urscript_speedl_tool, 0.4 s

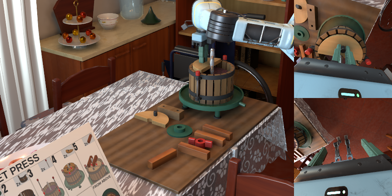R 633 488 2079, 0 100 0, 80 0 60, 110. L 217 687 1850, 0 100 0, 62 0 79, 15. Base. Camera 906, -1 42 91, 100 3 0

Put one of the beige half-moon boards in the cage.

speedl(in_tool([0.000, 0.000, 0.000, 0.00, 0.00, 0.00]), a=5) # right
rq_move(0) # right
speedl(in_tool([0.000, 0.000, 0.058, 0.00, 0.00, 0.00]), a=5) # left
rq_move(254) # left
set_base([0.000, 0.000, 0.000])
